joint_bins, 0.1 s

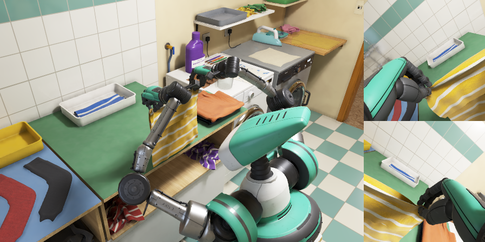R joints 140 44 -69 100 72 -92 54, 566 -136 1192, 38 6 -92, 92 0 38, 0, tips 15 40 123, 24 53 125, 6 53 124, -10 43 56, -22 42 51. L joints 131 34 -58 100 63 -100 55, 561 96 1191, 39 -5 -92, -92 0 -39, 0, tips 14 -36 125, 22 -48 125, 4 -51 126, -10 -43 56, -22 -42 51. Torso joints 107. Base. Camera -230 716 1791, 59 -58 -55, -70 -72 0

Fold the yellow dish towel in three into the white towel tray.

133 122 121 113 129 135 122 0 128 128 128 128 128 128 128 128 128 128 128 128 128 128 128 130 122 126 113 125 133 120 0 128 128 128 128 128 128 128 128 128 128 128 128 128 128 128 127 128 128 128
